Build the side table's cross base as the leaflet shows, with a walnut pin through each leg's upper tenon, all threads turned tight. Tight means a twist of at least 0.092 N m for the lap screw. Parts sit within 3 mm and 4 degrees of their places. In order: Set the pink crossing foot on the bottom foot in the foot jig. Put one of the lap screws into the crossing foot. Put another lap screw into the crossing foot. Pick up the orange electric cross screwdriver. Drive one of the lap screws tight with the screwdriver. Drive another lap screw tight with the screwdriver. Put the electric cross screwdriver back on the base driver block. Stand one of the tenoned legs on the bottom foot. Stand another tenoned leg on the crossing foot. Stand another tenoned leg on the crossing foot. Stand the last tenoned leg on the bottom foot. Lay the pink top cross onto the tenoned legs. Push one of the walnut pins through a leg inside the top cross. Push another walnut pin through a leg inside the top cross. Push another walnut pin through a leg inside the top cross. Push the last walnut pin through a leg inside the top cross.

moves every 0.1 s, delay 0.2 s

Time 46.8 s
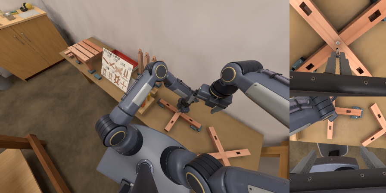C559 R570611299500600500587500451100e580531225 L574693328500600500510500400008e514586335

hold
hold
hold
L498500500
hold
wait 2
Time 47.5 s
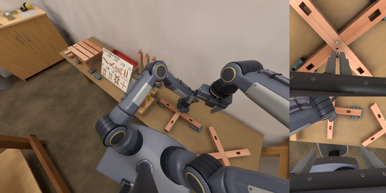C559 R570611300500600500587500451100e580531225 L574694328500600500509500400008e514586335

L499500500
L499501500
L500503500
L500504500
L499505500
L499504500
L499504499
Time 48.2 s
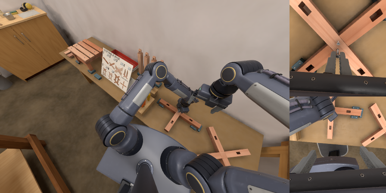C559 R570611300500600500587500451100e580531225 L574695329499600500509500400008e514587335

L499504499
L499504500
L499505500
L499505500
L499504499
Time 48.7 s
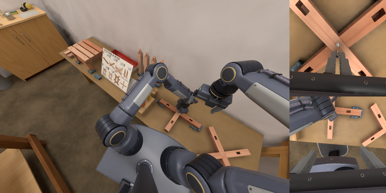C559 R570611300500600500587500451100e580531225 L574698329500600500509500400008e515588335

L499504499
L499504499
L499503500
hold
hold
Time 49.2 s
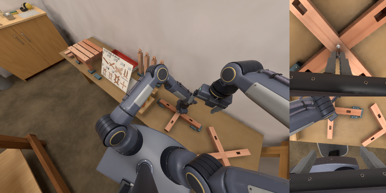C559 R570611299500600500587500451100e580531225 L574701329500600500509500400008e516590335

hold
L500499499500500500514
hold
hold
hold
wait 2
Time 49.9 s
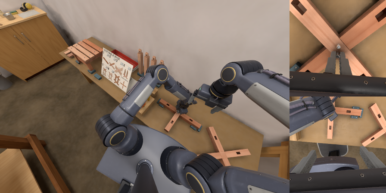C559 R570611299500600500587500451100e580531225 L574701329499600500509500400015e516591335

hold
hold
L498492500500500500540
L497484502500499500540
L489480513500495499540
L479480526500492500500
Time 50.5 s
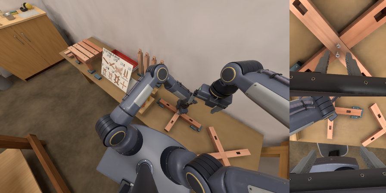C559 R570611299500600500587500451100e580531225 L574698329499600500509500400051e515588335

L469478532500489500500e468483515
L465475528500488500500e464479513
L462469521500488500500e463472508
L461465513500488500500e462467502
L461464505500489500500
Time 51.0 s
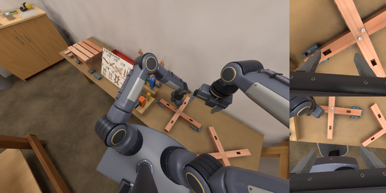C559 R570611299500600500587500451100e580531224 L560686342500600500526500404076e502580340

L460463501500489500500
L460464497500490500500
L458466494500489501500
L456469493500489501500
L454471493499488500500
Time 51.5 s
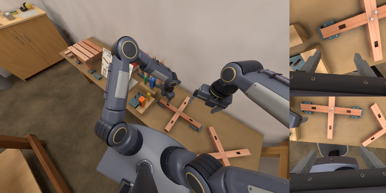C559 R570611299500600500587500451100e580531224 L539667344501600500546500411076e481561338

L453475492499488500500
L451478492500487501500
L451482493500487501500
L449486493500486500500
L454493493499488500500
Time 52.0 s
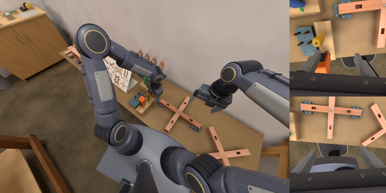C559 R570611300500600500587500451100e580531225 L514654340500600500565500424076e459545325

L462499494499490500500
L479505497500494500500
L493508499
L499506499
hold
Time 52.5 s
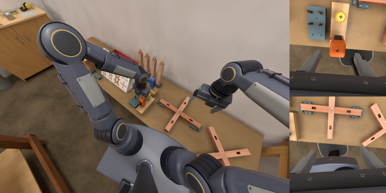C559 R570611300500600500587500451100e581531225 L496653338501600500577499437076e446539312

L500500499
hold
hold
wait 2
L501499499
hold
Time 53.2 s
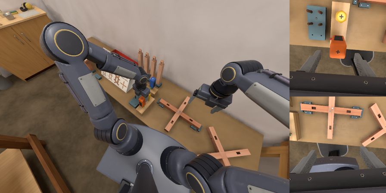C559 R570611300500600500587500451100e581531225 L495654338501600500577499436076e446539313

hold
hold
L499509500500500501500e502506511
L499519500
L500522500
L500521499
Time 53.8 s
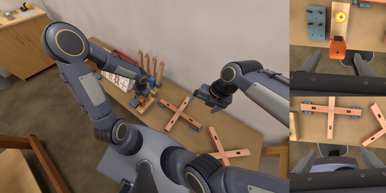C559 R570611300500600500587500451100e581531225 L496655339500600500577500436076e447540315

L499521498
L499520499
L500520499
L500519499
L500515499
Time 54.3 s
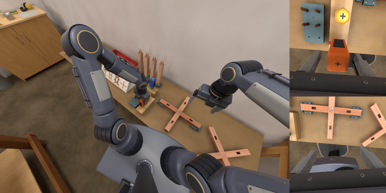C559 R570611300500600500587500451100e581531225 L496667339500600500577500436076e452546324

L499511499
L499505499
L500501499
hold
L500499499500501500460
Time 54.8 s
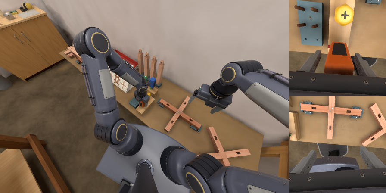C559 R570611300500600500587500451100e581531225 L496675338500600500577500436076e456549329

L500499499500501500460
L499499499500500500460
hold
L500500499
L500500499500500500460
L500500500500500500460
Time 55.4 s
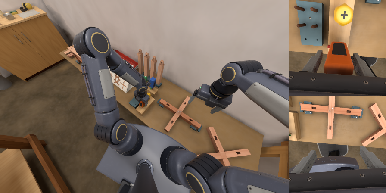C559 R570611300500600500587500451100e581531225 L496675338500600500577500436062e456549329

L499499500500500500490
L499499500501500500490
L499499500501500500490
hold
hold
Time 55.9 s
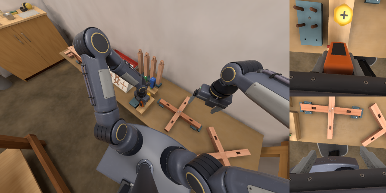C559 R570611300500600500587500451100e581531225 L496675338500600499577499436042e456549329

L500499500501500501500
hold
hold
hold
R512500495500501500500 L499490500
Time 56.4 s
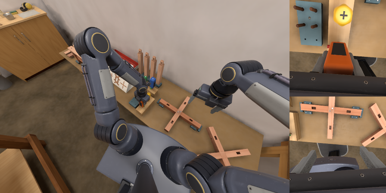C559 R570611300500600500587500451100e580531225 L496675338500600499577500436042e456549330

R525500491500502500500 L499480500
R535499486500502500500 L500471499
R541500484500503500500 L501466498
R545500483500504500500 L501465498
R545500483500504499500 L503469499
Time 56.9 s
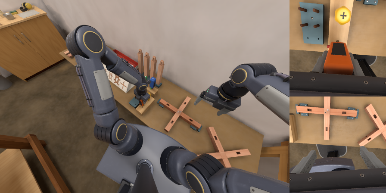C559 R579611296500600500586500449100e582532221 L496668338500600500577500436042e453546324

R544500483500504499500 L517479498
R544500483500504500500 L533487496
R544500483500504500500 L545493494e524507517
R544500482500504499500 L550495494
R542500481500504499500 L551497494
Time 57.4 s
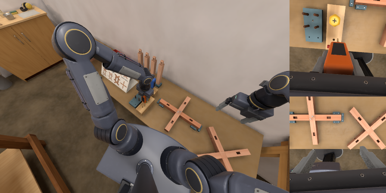C559 R604611288499600500582501443100e583534215 L503655338499600500577500436042e452541318

R541500481500504499500 L551499493
R533500484 L551499494
R523500488500501499500 L551499495
R511499494 L550499495
R503499498 L551498494
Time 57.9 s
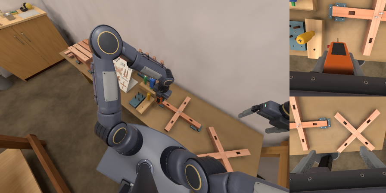C559 R626612278500600500578500438100e582533217 L531654335499600500577501436042e471547326

L552498493e539517503
L552498493501500499500e540519501
L550499493e539519498
L550500492
L541504493
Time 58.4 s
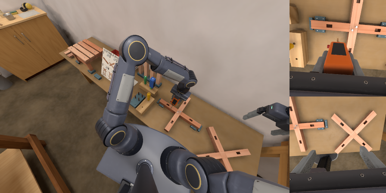C559 R629612277500600500578500438100e581533217 L562654331499600500577501436042e496557328

L530507495
L516510498
L504511499
L498506500
L498501500
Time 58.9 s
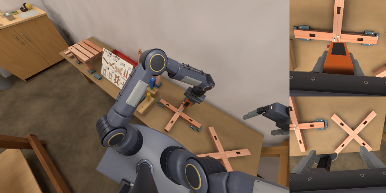C559 R629612277500600500578500437100e581533217 L579657329499600501577501436042e508565326

hold
hold
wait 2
R497498499 L498498499
L497498499
hold
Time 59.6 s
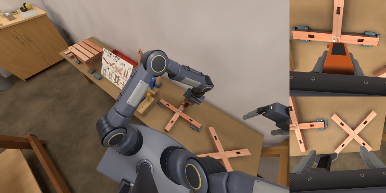C559 R629612277500600500578500437100e581533217 L579660329500600501577501436042e509565326

L498498500
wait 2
L500500500
L501503499
L500504499
L499502500
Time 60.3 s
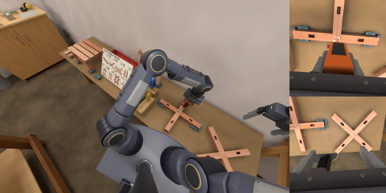C559 R629611277500600500578500438100e581533217 L579660329500600501577501436042e509565326

L499501500
hold
hold
R498499499
hold
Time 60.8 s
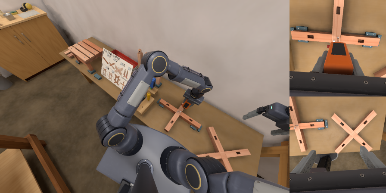C559 R629611277500600500578500437100e581533217 L579662329500600501577501436042e510567326

L498501499
L498504499
L498505499
L498507499
hold
L498508500
hold
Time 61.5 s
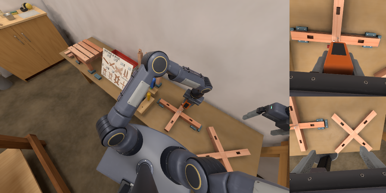C559 R629611277500600500578500438100e582533217 L580662329500600501577501436042e510567327

hold
L498507499500501500500
hold
L498507499
L497507499
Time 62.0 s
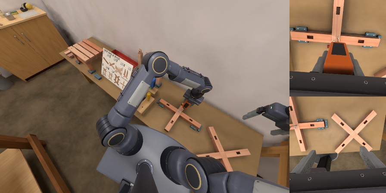C559 R629611277500600500578500437100e582533217 L580663329500600501577501436042e511567327

L497507499
hold
L498507499
L498507499
hold
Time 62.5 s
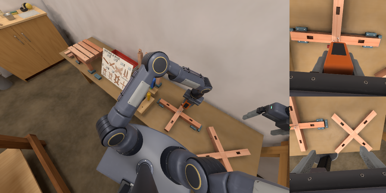C559 R629611277500600500578500438100e581533217 L580663329500600501576501436042e511567327

L497507499
L497507499500501500500
hold
L498507499
hold
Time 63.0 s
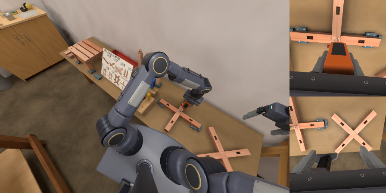C559 R629611277500600500578500438100e582533217 L580664329500600501576501435042e511568327

hold
L497507499
hold
hold
L498507500
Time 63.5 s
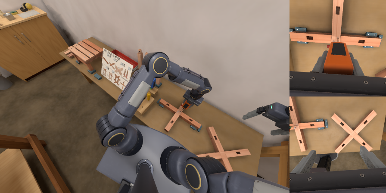C559 R629611277500600500578500438100e581533217 L580664329500600501576501435042e511568327

hold
hold
L497507499500501500500
hold
hold
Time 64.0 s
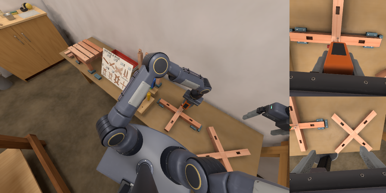C559 R629611277500600500578500438100e581533217 L580665329500600501576501435042e511568327

L498507499
hold
L497507499
hold
L497507499
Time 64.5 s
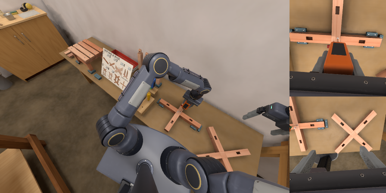C559 R629611277500600500578500438100e582533217 L580665329500600501575501434042e512569327

hold
L499498500500500500500
hold
hold
hold
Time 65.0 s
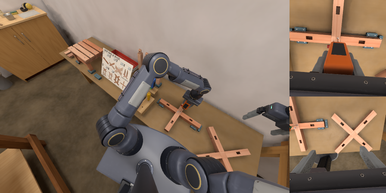C559 R629611277500600500578500437100e581533217 L580665329500600501577501436042e511568327

hold
hold
hold
L499496499501496499500
L499494499501492499500
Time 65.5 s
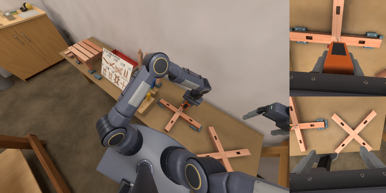C559 R628611277500600500578500438100e581533217 L579665329499600500576501435042e511568327

L499491500500493500500
L498490500500497500500
L495488499
L491486498
L486490498
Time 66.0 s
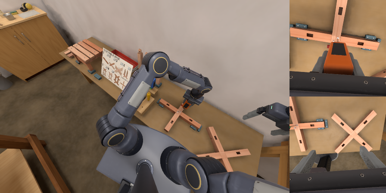C559 R628611277500600500578500438100e581533217 L579663329500600501582501442042e510566326

L483496498499500500500
L488499499
L495499499
L499499499
hold
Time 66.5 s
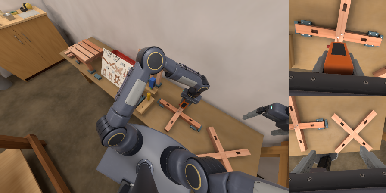C559 R628611277500600500578500438100e581533217 L574659328500600500582500442042e505562326

hold
hold
L499500500
L499502500
L498504500
L498503500
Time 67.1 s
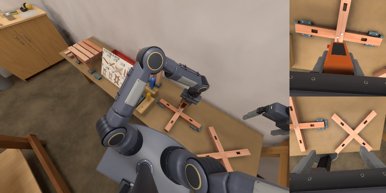C559 R628611277500600500578500438100e581533217 L574660328500600500582500442042e506562326

hold
L499499499
hold
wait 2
L499501499
L499504499
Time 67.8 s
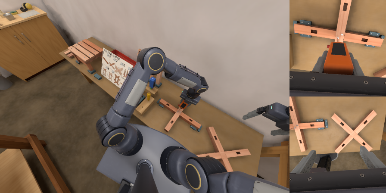C559 R628611277500600500578500438100e581533217 L574662328500600500582500442042e506563326

L498506500
L498507500
L498508500
hold
hold
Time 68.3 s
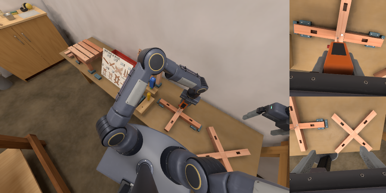C559 R629611277500600500578500438100e582533217 L574662329500600500582500442042e507563327

hold
hold
hold
L498507499
hold
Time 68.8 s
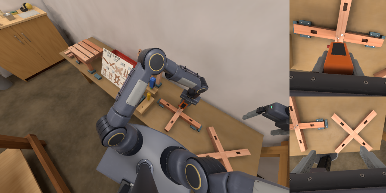C559 R629611277500600500578500437100e582533217 L574663329500600500582500442042e507564327

L498507499500501499500
hold
hold
L498507500
hold
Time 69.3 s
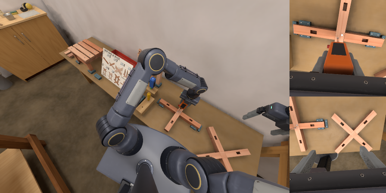C559 R629611277500600500578500438100e582533217 L574663328500600500581500442042e507564327

hold
L498506499
L498506499
L498507499
hold
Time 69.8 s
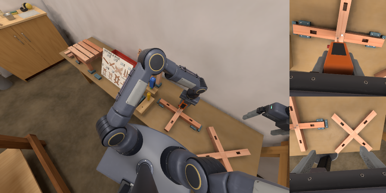C559 R629611277500600500578500438100e582533217 L574664329500600500581500442042e507564327

L499506499500501500500
L499506499
L498507499
hold
hold
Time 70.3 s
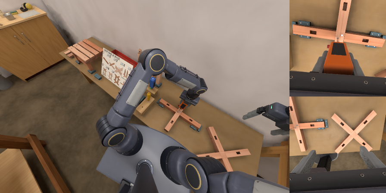C559 R629611277500600500578500438100e581533217 L574664328500600500581501441042e508564327

L498506500
L498507500
hold
hold
L498507499
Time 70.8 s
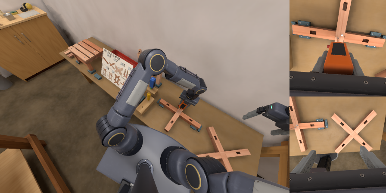C559 R629611277500600500578500438100e582533217 L574665329500600500581500441042e508565327

hold
L498507499
L498506499500501500500
hold
L499498500500500500500
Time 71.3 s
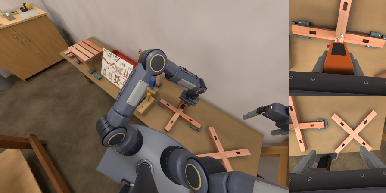C559 R629611277500600500578500438100e582533217 L574665329500600500581500442042e508565327

hold
hold
hold
hold
L499496499500498500500
L499494499501494500500
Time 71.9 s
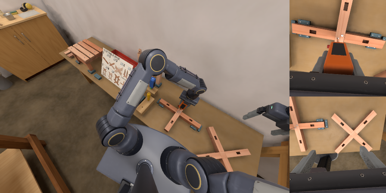C559 R629611277500600500578500437100e581533217 L574665328500600500582500443042e508565327

L499491499501494500500
L498489499
L498485500
L496482500
L485483502
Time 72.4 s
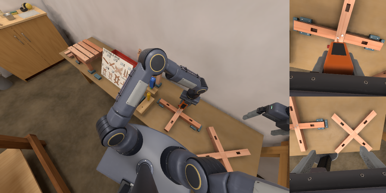C559 R628611277500600500578500438100e581533217 L574663328499600501586501449042e507563325

L472486503
L460490505499502500500
L452492506499503500500
L449494507500503500500e459484504
L450496506500503500500
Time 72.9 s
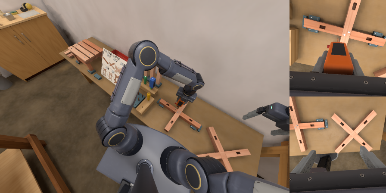C559 R628611277500600500578500438100e581533217 L563655330500600500585500448042e497555326

L449496506500503500500
L450495506500503500500
L448495506500504501500
L449495504500504501500
L449496504500503500500
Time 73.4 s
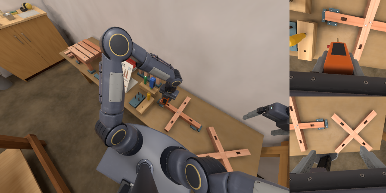C559 R629611277500600500578500437100e581533217 L536653334501600500582500443042e474546325

L450496504500503500500
L450497505500503500500
L450499505500503500500
L457502504
L468506502500501501500
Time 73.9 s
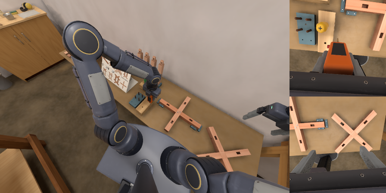C559 R629611277500600500578500438100e582533217 L509652337501600500578500437042e454540317

L482509501500501501500
L494509500
L499505499
hold
L500499499
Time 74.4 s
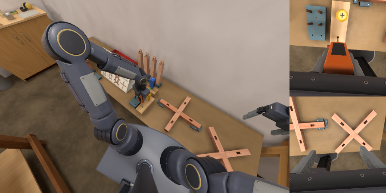C559 R629611277500600500578500438100e582533217 L495656338500600500576500435042e448540314

hold
hold
hold
L500499499
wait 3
L500500499
